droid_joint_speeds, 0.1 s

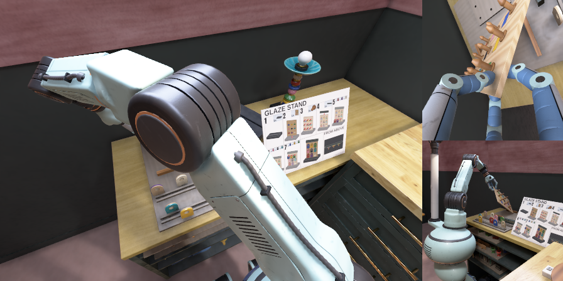R joints -35 35 64 -38 81 -76, 555 225 278, 26 -47 -84, -42 73 -54, 14, tips 0 -4 142, 17 13 148, -15 14 146. Torso joints 270. Base. Camera 45 180 697, 61 -25 -75, -38 -92 0

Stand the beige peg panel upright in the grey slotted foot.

[0.28, -0.10, -0.46, 0.67, 0.23, -0.62, 0.91, 0.000, 0.000, 0.000, 0.000, 0.000, 0.000, 0.000, 0.000, 0.000, 0.000, 0.000, 0.000, 0.00]
